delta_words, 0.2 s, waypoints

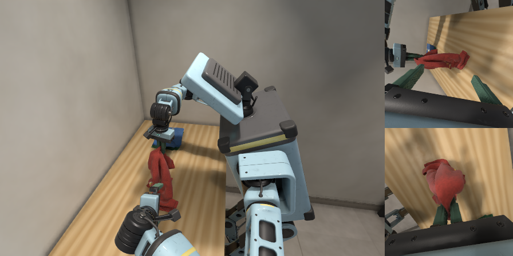R -143 603 745, -6 100 -2, -94 -5 35, 8. L -113 582 438, 10 58 81, -7 82 -57, 110. Base. Camera 1650, 0 54 84, 100 -1 0

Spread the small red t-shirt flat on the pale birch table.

R left 8 up 33 away 1 tipnear 1 ccw 2 tipleft 3 close 2 L right 0 B500500500
